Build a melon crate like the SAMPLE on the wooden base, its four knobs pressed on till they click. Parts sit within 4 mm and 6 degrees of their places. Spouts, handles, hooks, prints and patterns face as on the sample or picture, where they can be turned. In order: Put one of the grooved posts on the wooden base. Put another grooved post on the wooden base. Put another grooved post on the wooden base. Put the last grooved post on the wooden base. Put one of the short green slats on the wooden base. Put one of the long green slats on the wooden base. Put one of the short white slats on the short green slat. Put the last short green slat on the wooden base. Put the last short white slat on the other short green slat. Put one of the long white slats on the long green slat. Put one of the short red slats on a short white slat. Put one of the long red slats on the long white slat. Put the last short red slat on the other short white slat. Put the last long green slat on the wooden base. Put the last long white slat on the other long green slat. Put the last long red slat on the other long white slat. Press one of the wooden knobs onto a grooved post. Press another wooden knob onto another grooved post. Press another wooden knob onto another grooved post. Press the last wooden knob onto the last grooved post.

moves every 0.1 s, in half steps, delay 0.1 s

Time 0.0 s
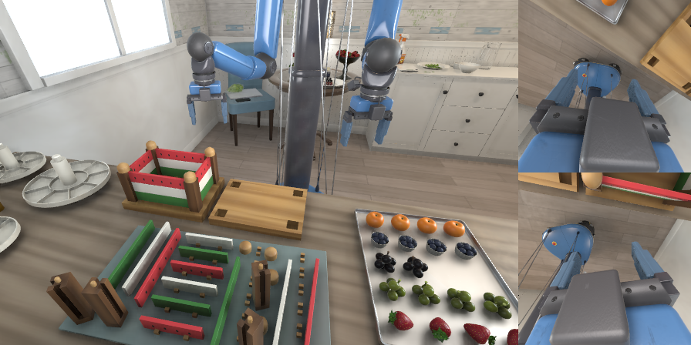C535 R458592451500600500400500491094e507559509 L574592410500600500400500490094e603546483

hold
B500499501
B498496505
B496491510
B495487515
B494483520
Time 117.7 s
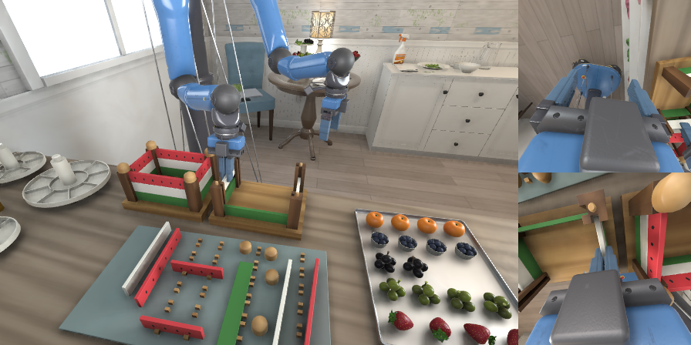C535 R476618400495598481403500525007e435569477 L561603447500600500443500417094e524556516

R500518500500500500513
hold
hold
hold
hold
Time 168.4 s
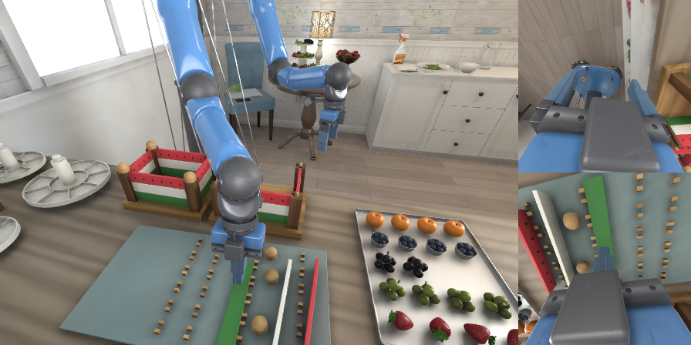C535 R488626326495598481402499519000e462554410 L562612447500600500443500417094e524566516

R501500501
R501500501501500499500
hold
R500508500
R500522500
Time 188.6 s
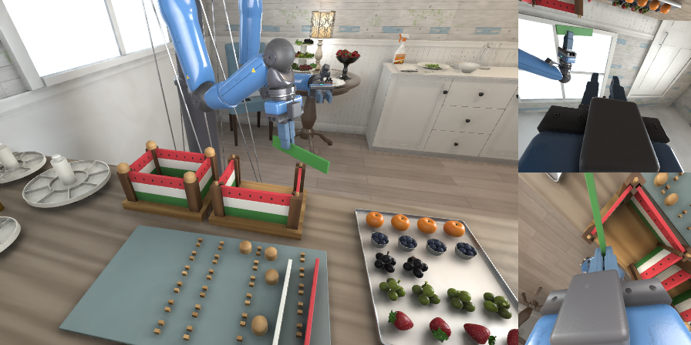C535 R519591404514598486426500432007e458572455 L566585485497500400600500497024e490574560

R456510518500464500500
R459510518500464500500
R459510518500466500500
R459510518500466500500
R458512520500466500500
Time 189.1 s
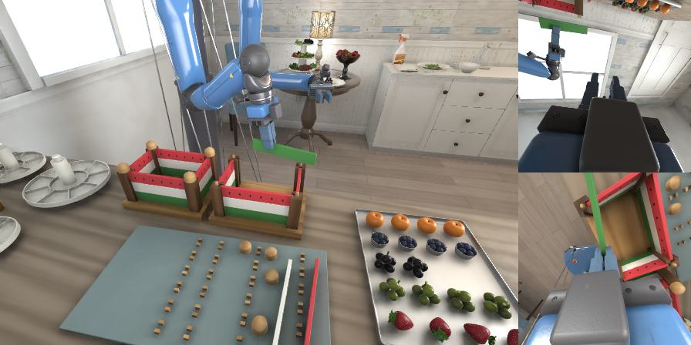C535 R507594409518598491454500411007e447574463 L566585485497500400600500497024e490574560

R455516520499468501500
R455518520499474501500
R466518514500486500500
R482518507
R494512503
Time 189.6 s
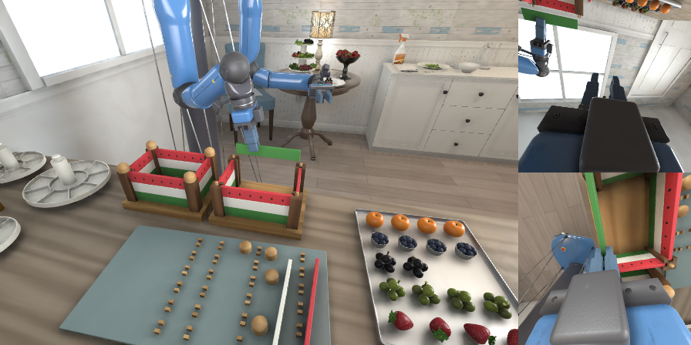C535 R496599413520598495475500403007e438575471 L565585485497500400600500497024e490574560

hold
hold
hold
R500506500501498501500
R500512500
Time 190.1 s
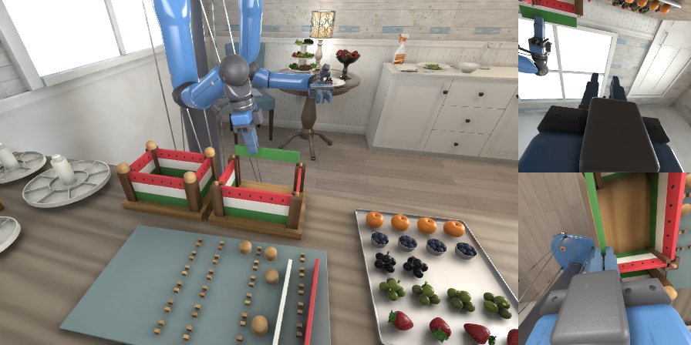C535 R496600413519598495475500403007e437575472 L566585485497500400600500497024e490574560

R499512499
R499512499
R500512500
R500512500
R500508500
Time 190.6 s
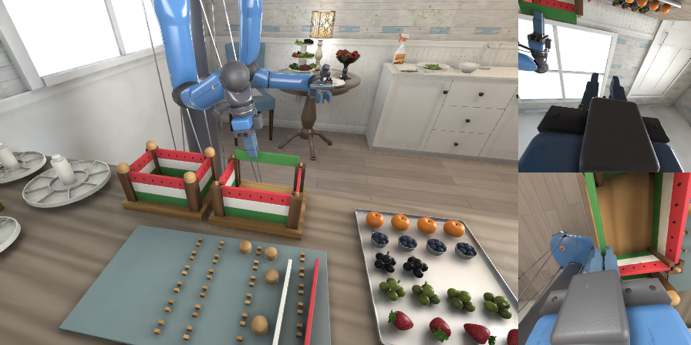C535 R496604413519598496475500403007e437575473 L566585485497500400600500497024e490574560

hold
hold
R499516501
R499534501
R500546500
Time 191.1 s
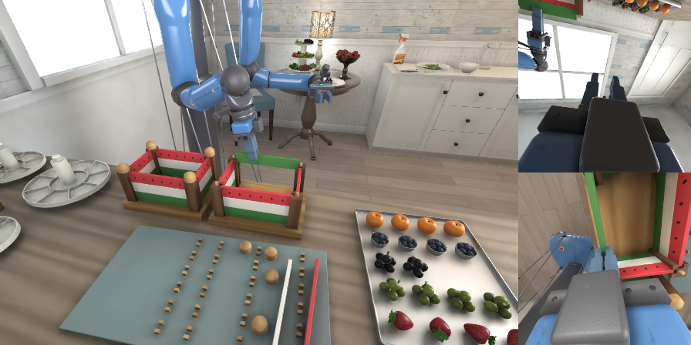C535 R496607413519598496475500403007e436575474 L566585485497500400600500497024e490574560

R500552500
R500558500
R500558500
R500554500
R500548500
